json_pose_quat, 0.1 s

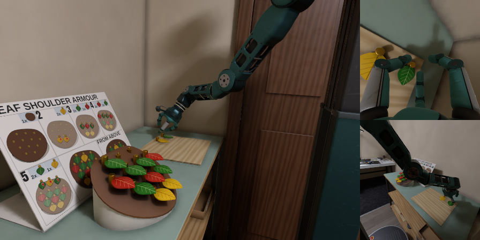R 616 -205 57, 63 -21 -74, 7 -94 33, 43, tips 0 -30 153, 25 15 153, -26 15 152. Base. Camera 99 794 356, 38 -90 -22, -92 -40 5
{"arm": {"position": [0.616, -0.205, 0.057], "rotation": [0.148, 0.929, 0.091, 0.326], "gripper": 0.043, "thumb": [0.000, -0.030, 0.153], "index": [0.025, 0.015, 0.153], "middle": [-0.026, 0.015, 0.152]}, "base": [0.000, 0.000, 0.000]}

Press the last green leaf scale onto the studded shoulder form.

{"arm": {"position": [0.615, -0.205, 0.052], "gripper": 0.033, "thumb": [0.000, -0.024, 0.153], "index": [0.020, 0.012, 0.153], "middle": [-0.023, 0.013, 0.153]}}
